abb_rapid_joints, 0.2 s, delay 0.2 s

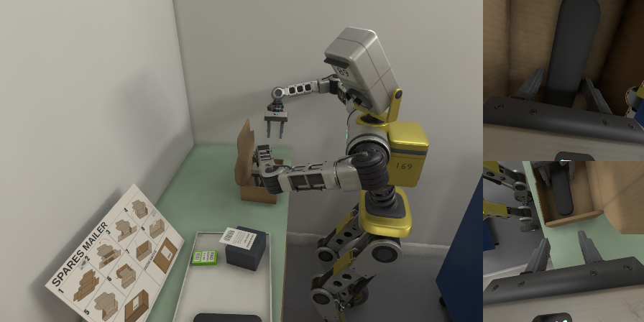R joints 104 70 -110 91 120 -76 -78, 438 -323 962, -3 44 -90, 100 6 0, 49. L joints 69 -4 -92 65 75 -69 -16, 438 -126 800, 2 -21 -98, -100 -6 0, 69. Torso joints 408. Base. Camera 155 1002 1641, 28 -81 -52, -95 -30 -5
T_ROB_R: MoveAbsJ [104.2,69.6,-110.5,91.3,120.3,-76.2,-77.8], vmax, fine, tool0;
T_ROB_R: g_MoveTo 49.5;
T_ROB_L: MoveAbsJ [69.3,-4.4,-92.5,64.9,74.5,-69.2,-15.9], vmax, fine, tool0;
T_ROB_L: g_MoveTo 69.1;
Set_torso [407.9];
Set_base [0.0,0.0,0.0];

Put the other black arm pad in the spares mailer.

T_ROB_L: MoveAbsJ [76.9,1.4,-86.6,78.9,77.9,-78.8,-8.5], vmax, fine, tool0;
